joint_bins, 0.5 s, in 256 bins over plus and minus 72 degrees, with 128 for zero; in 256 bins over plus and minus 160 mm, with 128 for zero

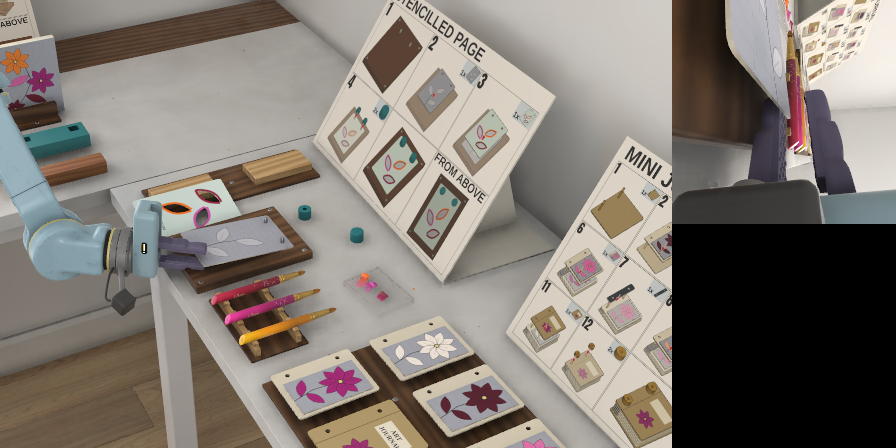R joints -60 63 -39 135 -138 67 94, 528 50 28, 84 -54 -9, 10 -1 99, 14. Torso joints 445. Camera 87 -1064 935, 42 70 -58, 86 -50 2

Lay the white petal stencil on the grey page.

124 126 129 131 132 129 126 71 128
